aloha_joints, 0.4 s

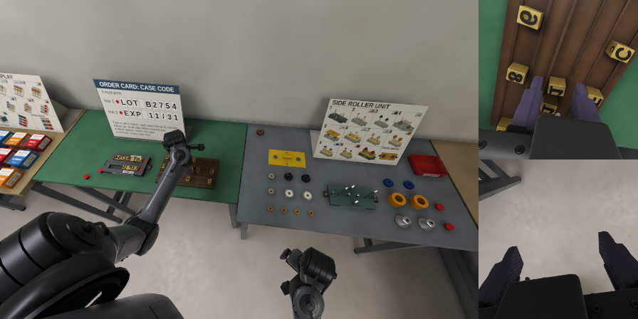R joints -1 10 -36 114 24 -109 13, 350 -100 922, 0 0 -100, 0 -100 0, 94. L joints -1 14 23 98 45 -109 68, 358 511 915, 0 0 -100, 71 70 0, 37. Torso joints 548. Base. Head 42 59. Camera 211 46 1666, 39 35 -85, 67 -74 0
[-0.009, 0.242, 0.395, 1.719, 0.781, -1.894, 1.188, 0.39, -0.026, 0.180, -0.625, 1.994, 0.423, -1.894, 0.233, 1.00, 0.548, 0.000, 0.000, 0.000, 0.734, 1.021]

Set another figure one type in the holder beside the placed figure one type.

[0.005, 0.209, 0.413, 1.672, 0.791, -1.840, 1.176, 0.39, -0.025, 0.180, -0.626, 1.994, 0.423, -1.894, 0.233, 1.00, 0.548, 0.000, 0.000, 0.000, 0.731, 1.022]
